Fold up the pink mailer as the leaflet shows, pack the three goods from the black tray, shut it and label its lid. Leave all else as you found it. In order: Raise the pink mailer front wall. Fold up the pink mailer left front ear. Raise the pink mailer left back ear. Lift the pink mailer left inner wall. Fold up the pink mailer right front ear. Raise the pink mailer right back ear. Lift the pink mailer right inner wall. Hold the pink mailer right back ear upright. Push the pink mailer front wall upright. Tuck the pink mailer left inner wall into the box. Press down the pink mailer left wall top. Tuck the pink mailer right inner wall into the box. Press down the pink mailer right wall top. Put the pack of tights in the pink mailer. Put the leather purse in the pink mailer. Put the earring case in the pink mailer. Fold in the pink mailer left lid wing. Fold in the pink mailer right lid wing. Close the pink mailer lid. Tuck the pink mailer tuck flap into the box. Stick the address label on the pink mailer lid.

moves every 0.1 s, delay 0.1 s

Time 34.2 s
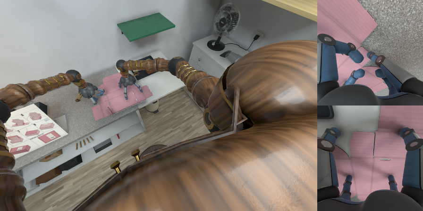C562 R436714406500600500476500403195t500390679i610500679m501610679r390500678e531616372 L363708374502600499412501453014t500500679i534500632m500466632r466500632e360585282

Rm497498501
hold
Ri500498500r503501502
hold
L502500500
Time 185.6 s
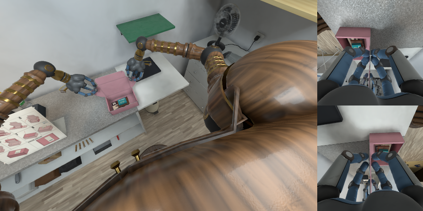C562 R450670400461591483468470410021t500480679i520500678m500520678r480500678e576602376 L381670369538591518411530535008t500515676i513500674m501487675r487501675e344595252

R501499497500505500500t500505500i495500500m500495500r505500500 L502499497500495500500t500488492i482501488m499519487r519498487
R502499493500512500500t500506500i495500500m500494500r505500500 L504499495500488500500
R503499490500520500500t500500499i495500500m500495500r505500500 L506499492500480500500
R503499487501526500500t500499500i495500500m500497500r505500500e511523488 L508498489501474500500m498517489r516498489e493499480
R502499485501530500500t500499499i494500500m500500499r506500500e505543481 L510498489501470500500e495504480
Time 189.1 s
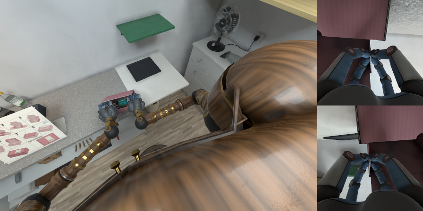C562 R452685363465531588431428498013t500481678i514499679m501514677r485496679e571653343 L403687349458531586452572451004t500513674i511499673m500489674r488501674e372653205

R547479508482499490500t500477500i520501501m499520502r477503500
R548477519479498489500t500482501i520500501m499520502r480501502e551465515
R543477520479498489500t500485501i519500501m499521501r483500502e544469509
R530475520480498490500t500487501i519500500m500520500r484500501e529483500
R511472520482498491500t500485500i519500500m500519500r483500500e504494504
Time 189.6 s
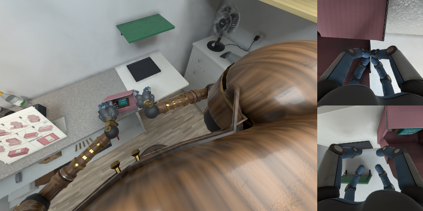C562 R473675364470560574421441516066t500454679i540500679m500539679r459500679e592641347 L402687349458531586451572450004t500513674i511499673m500488674r488501674e372653205

R497470521483498491500t500484500i519500500m500518500r482500500
R491469521483498491500t500483500i519500500m500518500r481500500
R487468521484499492500t500483500i518500500m500519500r481500500
R484467522485499492500t500482500i518500500m500519500r481500500e459481532
R479468521485498492500t500487500i514500500m500515500r485500500e456474535 Lr518492488
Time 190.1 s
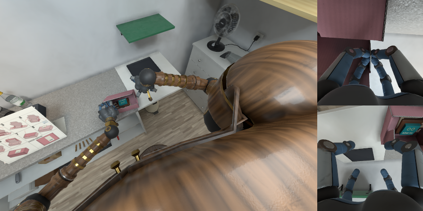C562 R473659375479585548412462530119t500429679i568500679m500568679r432500679e583637355 L403687349458531586451572450004t500513674i511499673m500488674r488501674e372653205

R470471519484499493500t500494500e451471534
R462475515485499493500i504500499e445470530
R453486505489499495500e450460529
R445502494493499497500e458449529
R443511489496500499500e459442526
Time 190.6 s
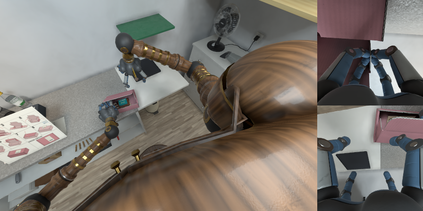C562 R455646383491597521408484535146t500417679i582500679m500582679r417500679e556619372 L403687349458531585451572450004t500513674i511499673m500488674r489501674e372653204

R443513487498500500500e455449518
R443515487498500500500e450473505
R444518488497500500500e446495494 Li484505489m496517488r518491487
R457531491496500500500e459509490
R473545494496500500500e475519488
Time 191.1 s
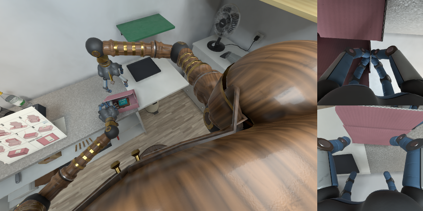C562 R423654376495599514407491536146t500417679i582500679m500583679r417500679e529599379 L403687349458531586451572450005t500513674i511499673m501488674r489500674e372653205

R489540497e489519491
R499526499500499501500
R504512501
R503504500
R502501500
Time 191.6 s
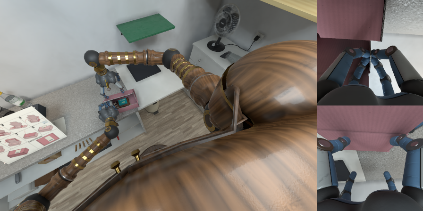C562 R415670375496599509407493536146t500417679i582500679m500583679r417500679e522606375 L403687349458531585451572450005t500513674i511499673m500488674r489500674e372653204

hold
hold
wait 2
R503500500
hold
Ri501500501
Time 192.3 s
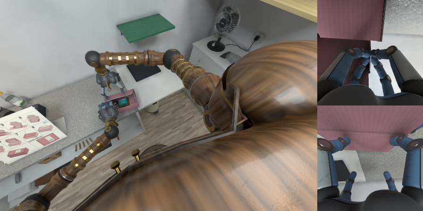C562 R416670375496599510407493536146t500417679i582500679m500583679r417500679e523606375 L403687349458531585451572450005t500513674i511499673m501488674r489500674e372653204

R501499499
hold
L501500499500501500500t500494497i490504494m497511494r511496493
Ri502499500 L500499499500504500500t500499499i498501499m499502499r502499499
L500499498500506500500t500501500i501500500m500499500r499500500
Lt500501500i501500500m500498500r498499500
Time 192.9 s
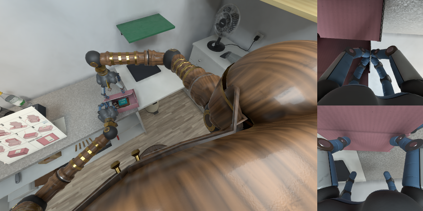C562 R416670375496599510407493536146t500417679i582500680m500583679r417500679e523606375 L403687349462531587449572452006t500514675i512499674m501487674r488501674e371651204

Ri502499499 L502499497t500501500i501500500
L505497492r499499500
L509493483t500500499i500500499
Ri500501500 L514489471t500500499
Ri499501500 L509489466498502498500m499501499e493488476
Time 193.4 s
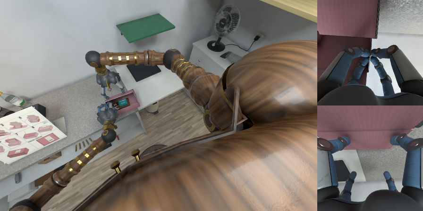C562 R416670375496599510407493536146t500417679i584499679m500583679r417500679e523606375 L405685343464531588448572453011t500515675i514499674m501485675r486500674e368649200

L491494474495506494500e480472471
Ri499500500 L476499483493510490500
L469500487492511488500
R504503497499502500500 L470501492491512487500m499502499
R508508493499504500500 L473502499490513486500i499501500
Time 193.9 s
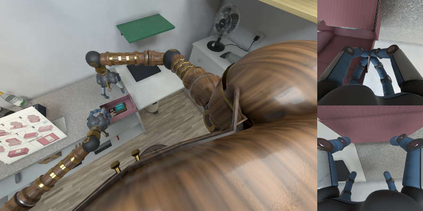C562 R416671375496599510407493536146t500417679i583500679m500583679r417500679e523606375 L397684332482545588453574452011t500515674i514499674m501484675r486500674e356631187

R511511490499504500500 L475502504490513486500m498503498
R511512489499503499500 L479502514490513486500
R508514489 L483504527489514485500i499501499
R506516490 L487505537488515484500m496504498
R506522489i506495501 L496506543489513485500m495504498
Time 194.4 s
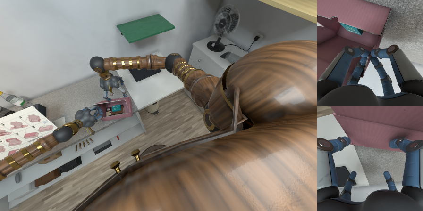C562 R420676371496600508410493542146t500417679i575506678m500583679r417500679e526611375 L387688339518560578460577450011t500515674i514499674m504485674r486500674e337595200

R506526488i512495501e501510496 L508507546490512486500t500499500m494503498
R505522489i518494502 L513504537492509490500i500499500
R503516491i527493502 L510499521494504496500m497496501r504500498
Ri533494502 Lm498494502r506502496
Ri537496500 Lm499492503r508503496
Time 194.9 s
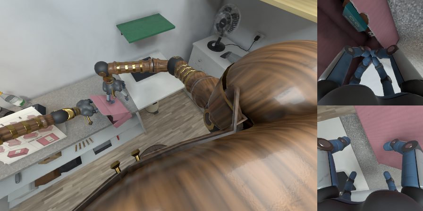C562 R422683367495600505409493542146t500417679i565498678m500583679r417500679e529615372 L389691353541563566467578447003t500515675i514501673m499492671r481498677e335577232

Ri536500498 Lm499491504r509504495
Ri536501497 Lm499490504r510504495
Ri535502497 Lm499490504r511503494
Ri532503496 L505498503499501501500m501491504r509500495
Lm503494503r501499500
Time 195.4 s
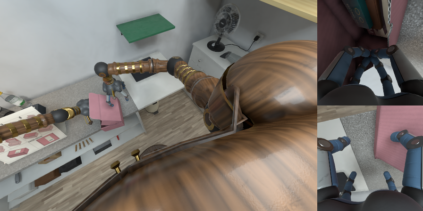C562 R422683366496600505409494541146t500417679i594492678m500583679r417500679e529616372 L389691353541564566467577446011t500515675i514500673m497484674r489502673e336575234

R500503498i509505498 Lm503496502r498498501
Ri501506500 Lm503498501
Ri494507502 Lm502500500r498499501
Ri490507503 Lm502501500
Ri486508503 Lm502502499
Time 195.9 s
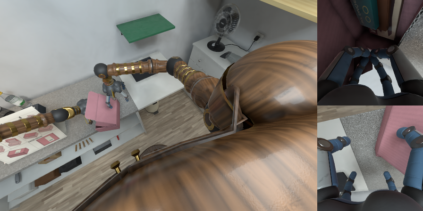C562 R422684366497600506409494540146t500417679i603494676m500583679r417500679e528616372 L390691353541564565466577446014t500515675i514500673m500481676r487500674e336574235

Ri485509503 Lm502503499
Ri487507502 Lt500501500i501500501m500502499r497500501
Ri490505501 Lt500503502i503500502m499500501r496500502
Ri492503500 Lt500505503i506500503m499497502r494500503
Ri496499500 Lt500506503i507500504m499495503r494500503
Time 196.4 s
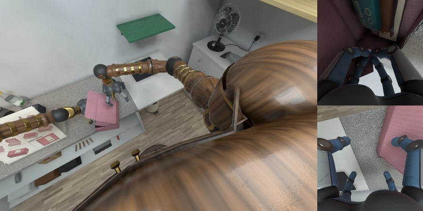C562 R421685366497600508409494541146t500417679i582505679m500583679r417500679e527616372 L390691353541564565466577446016t500518676i517500675m501482676r483500676e336574235

Ri500496500 Lt500505502i506500503m499495502r494500502
Ri502495500 Li504500502m499496502r496500502
Lt500502501
Li502500501r498500501
Rt500499500i502499500m500501500
R503485496500503501500t500493500i507500500m500507500r494500500 L498498499
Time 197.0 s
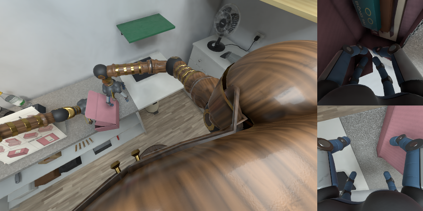C562 R421685366497600508409494541146t500417679i582500679m500583679r417500679e527616372 L390691353541564565466577446026t500523679i523500678m500477679r477500679e336574235

R506463491500507501500t500488500i512500500m500512500r488500500 L492496498
R506459486499515501500t500487500i516500500m500516500r483500500e496490504 L482493496
R503470484499524500500t500485499i517500499m500517499r482500499 L472491494
R500481483498529500500t500489500i512500499m500512499e488494500 L461489492
R498488484498531501500t500492500e489491501 L451487491m500499500
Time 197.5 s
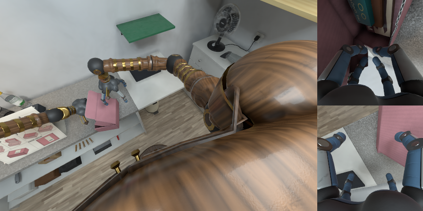C562 R423670361498600508421493561179t500401679i600500679m500600679r400500679e526613373 L382688352540564565466576445026t500523679i523500679m500477679r476500679e335570233

R499491486499531501500t500495500r498500500e490486503 L446487490
R500492485498530501500t500499500m500501500e490489502 L446487490
R500491485498530501500e491487503 L453488491
R499492485498531501500e491489502 L462489492
R499492485498531501500e491493500 L477492495
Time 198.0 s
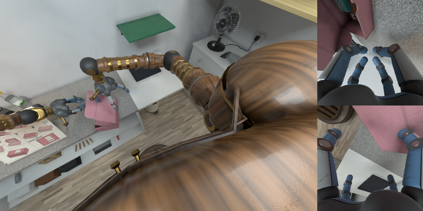C562 R422665352500600506469495595193t500393679i605500679m500606679r393500679e522607374 L354682347541564565466577446027t500524679i524500679m500476679r476500679e335560229

R499492484498530501500i502501500e492490501 L491496498
R500492485498530501500e492493500
R500492485498531501500i501500500e491503496
R499492485499531501500i499500500e493497499
R499492485499530501500e493490501
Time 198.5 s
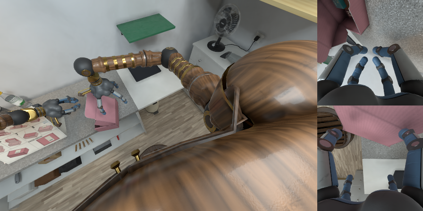C562 R421661344501600502528498596193t500394679i607500679m500606679r393500679e519604374 L347680345541564565466577446027t500524679i524500679m500476679r476500679e335559229

R500493489499522501500e495495500
Re497500499
R502499498499501500500
hold
R502500500
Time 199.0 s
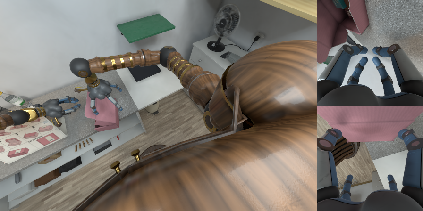C562 R420659339500600500557499582193t500394679i606500679m500606679r393500679e517602375 L347680346541564565466577446027t500524679i524500679m500476679r476500679e335559229

hold
hold
L503499500
hold
hold
R500500500
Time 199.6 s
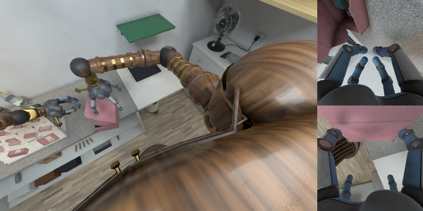C562 R420659340500600500556500583193t500394679i606500679m500606679r393500679e517602375 L348680346541564565466577446027t500524679i524500679m500476679r476500679e335559229

R491503500500499500500
R481507499500498500500
R477514497500498501500
R477519495e479504490
R480521495
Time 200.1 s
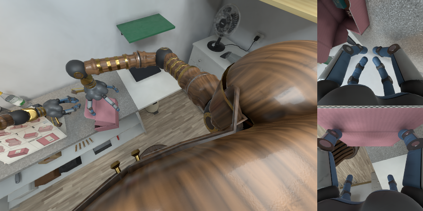C562 R412662339500600500555500584193t500394679i606500679m500606679r393500679e511603372 L348680346540564565466576445027t500524679i524500679m500476679r476500679e335559229

R482520496
R485521496
R486522496i501499500
R488524496e486508490
R490524497e487507491
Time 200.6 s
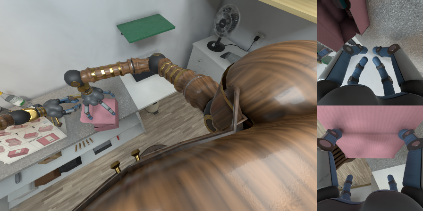C562 R402675337500600500554500584193t500394679i606501679m500606679r393500679e502607367 L348681346540564565466576445027t500524679i524500679m500476679r476500679e335559229

R492524498e489508491
R494523498 L502498499
R498515498t500500499
hold
hold
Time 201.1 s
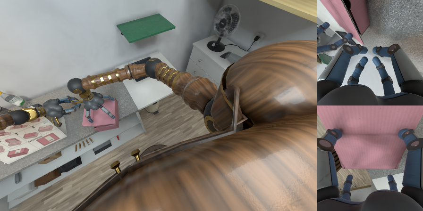C562 R397687336500600500555500584193t500394679i607500679m500606679r393500679e499611363 L348680346540564565466576445027t500524679i524500679m500476679r476500679e336559229

hold
R501499500t500500501i499499500
R501500500
R499507499
R498515499500501499500i500501500
R498518498
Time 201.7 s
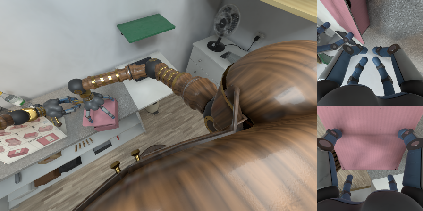C562 R397688336499600500554500584193t500394679i606499679m500606679r394500679e498612362 L348680346540564565466576446027t500524679i524500679m500476679r476500679e335559229

R499516499
R501512500
R502508500e498501498
Ri501500500
hold
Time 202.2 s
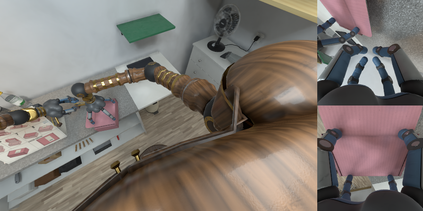C562 R396695336499600500555501584194t500393679i606500679m500606679r393500679e498615361 L348680346540564565466576446027t500524679i524500679m500476679r476500679e335559229

Rt500501500
hold
R502504500501499499500
R503504504500493499500t500501500r501500500
R505504507500486499500
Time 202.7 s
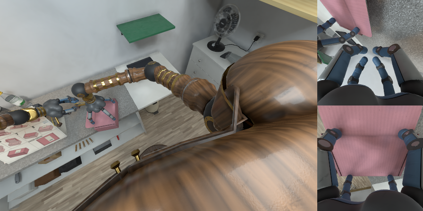C562 R396695336499600500553500585194t500393679i606501679m500606679r393499679e498615361 L348680346541564565466577446027t500524679i524500679m500476679r476500679e335559229

R507504509500482499500
R507504509500481499500t500503501m501499501e501493504
R507503509500481499500t500504501i499498501m502499501
R508503510500480499500t500505502m503498501
R508503509500480499500t500506502i498498501
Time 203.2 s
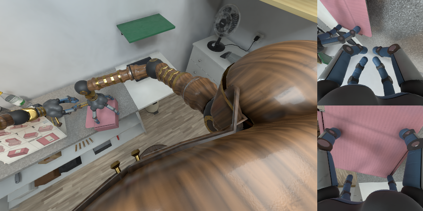C562 R398695342499600500521500598195t500391678i608501679m498607679r394500679e501612364 L348680346541564565466577446027t500524679i524500679m500476679r476500679e335559229

R507503509500481499500m503498501
R507503509500481499500t500506502i497498501m503498501e500493503 L505499497500499500500
R507503509500481499500t500506502 L508500495500498500500
R508503509501481499500t500507502i496498501m503497501 L508500494500497500500
R508503509501481499500i496498501 L508500493500497500500
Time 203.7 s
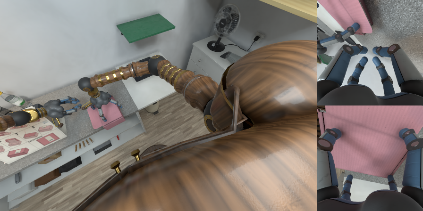C562 R401695346499600500491500600195t500392678i608500679m500608679r394500679e503609366 L350681344539564566467576445027t500524679i524500679m500476679r476500679e335559228

R507504509501481499500 L509500493
R507504509501481500500m502496501e500493503 L510500494500498500500
R508504510501481499500e500493503 L508500494500497500500
R508503510501481499500t500507502e500496502 L508501494
R508503509501481499500e502496502 L509501494500498501500
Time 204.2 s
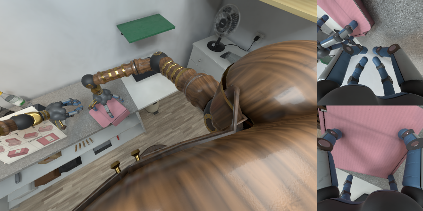C562 R403695351499600499458501591194t500394679i606500679m502608678r394500679e506606369 L353681341536564568470576443027t500524679i524500679m500476679r476500679e334559222

R507503509501481499500t500506502 L509500494500498501500
R508504509501481500500m500495501 L509500493500498500500
R508504509502481500500m500495502 L509500494500497500500
R507504509502481500500i498499500m500495502 L509500494500497500500
R506504507501481500500t500505502e498496501 L508501494500498500500
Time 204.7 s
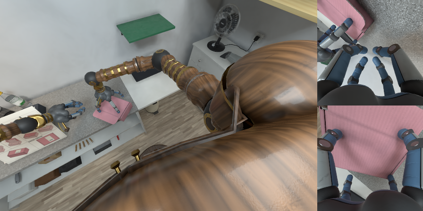C562 R406695356500600499430501571192t500395679i606499679m501606679r394500679e508604371 L357682338532565569472576442027t500524679i524500679m500476679r476500679e334561217

R505504504501481500500t500504502e498495501 L509501494500498500500
R503504501501481500500m501495502e498496500 L508500494500498500500
R503504500501481500500i501500500 L508500494500498500500
R503504500501481500500 L509500494500498500500
R503504499501480501500t500503501 L510500494500498500500
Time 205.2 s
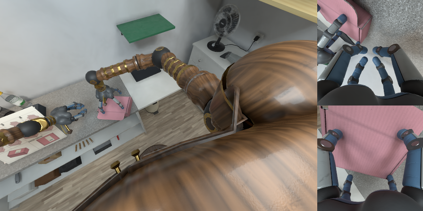C562 R407695358500600499411501545192t500395680i605499679m498606679r394500679e509601372 L361683335530565570474576441027t500524679i524500679m500476679r476500679e334563212

R503504499501481501500i501501500 L508500494500498500500
R503504500501488500500t500503500i501501500m503496501 L506500496500498500500
Ri501501500
Rt500502500i501500500m504497501
R502504499
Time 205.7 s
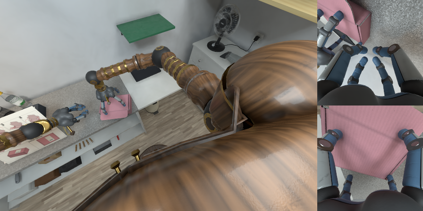C562 R407695358500600499404500527191t500395679i606500679m499606679r394500679e508601372 L364683333528565571476576440027t500524679i524500679m500476679r476500679e334566208

hold
Rm504497500
R501504499501495500500t500501501
R500504499501489500500e495498498
R500504499500485500500e494497498
R499503499501484501500m502499501e494499498
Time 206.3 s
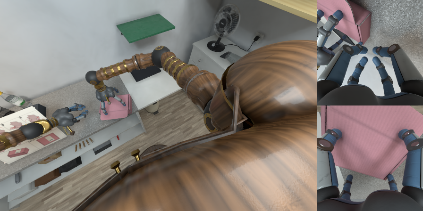C562 R407695358500600499402501520191t500393679i607501679m501604679r394500679e508600372 L364683333528565571476576440027t500524679i524500679m500476679r476500679e334566207

R499503499501484501500m503500501
R500503500501484501500m502500501
R500503501501484501500t500504501i499498500 L501499500
R500502501501484501500m499500500
R500502501501488502500m499501500e498497500
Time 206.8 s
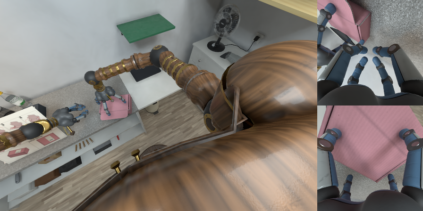C562 R406696358501600499400501493193t500392679i608501678m503605680r394500679e506599372 L364683333528565571476576440027t500524679i524500679m500476679r476500679e334566208

R501502501501493502500t500504500m498501499
R501502500501497502500t500504501i497497501m498501499
Rt500504501
Rm499501500
R502498500t500508501i492499501m500495500r506500500 L502500504500503500500
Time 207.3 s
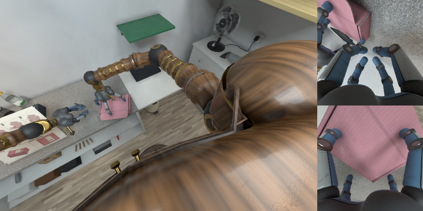C562 R405696358502600499401501483193t500393678i608500678m500606679r394500679e505597372 L364683333528565571476576440027t500524679i524500679m500476679r476500679e334565208

R502491500500500501500t500513501i487500501m500489500r512500500 L502502511500507500500
R502480500500505500500t500511500i487501500m500488500r512500500 L502503516500510500500
R503468501501511501500t500507500i488501500m500489500r512500500 L503503517500510500500
R504467502503518502500t500504500i488500500m500488500r512500500e504485506 L503503516500510501500
R505475501504525502500t500504500i495500500m500490500r505500500e505487505 L503502516500510501500
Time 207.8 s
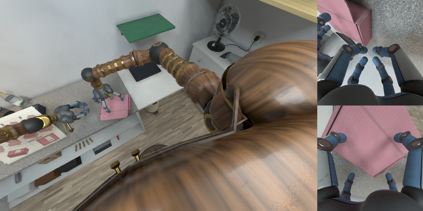C562 R406688358501600500400501492167t500407679i593500679m500593679r408500679e507594373 L365684339537564567469576444027t500524679i524500679m500476679r476500679e334563219

R505484501504528502500t500506500i495500500m500495500r505500500e502495502 L503503516500510500500
R505489502503529503500t500508500i496500500m500497500r503500500e504499502 L503504516500511500500
R505490502503529503500t500501500i491500500m500492500r508500500 L503503517500511500500
R505490503504529502500t500509501i478500500m500478500r522500500e501501500 L502503518500510500500e506511530
R504492502503522502500t500501500i500499500m500501500r499500500e498500499 L502502513500508501500e505512521
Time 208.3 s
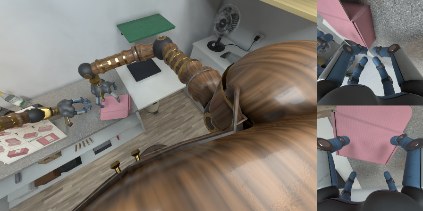C562 R408678360498600507410495543147t500415679i583500679m500582679r418500679e510590376 L366686348550564558458577451027t500524679i524500679m500476679r476500679e337563236

R502496500501510501500t500502499i506500500m500507500r494500500 L502501505
hold
R501499498500500500500
hold
hold
